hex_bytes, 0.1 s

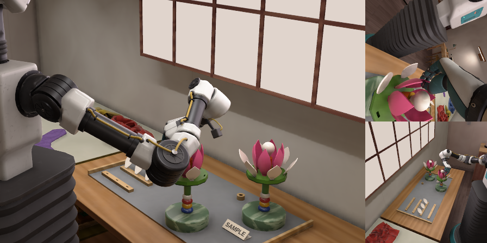R -25 648 1550, -17 91 39, -96 -7 -28, 0, tips 14 38 124, 24 51 125, 6 50 125, -10 41 61, -22 40 55. Base. Camera 915, 0 33 94, 100 -1 0

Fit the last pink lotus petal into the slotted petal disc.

7F68037F7800800800FFF7FF7E580180481C80680081B801800800800800800800800800800
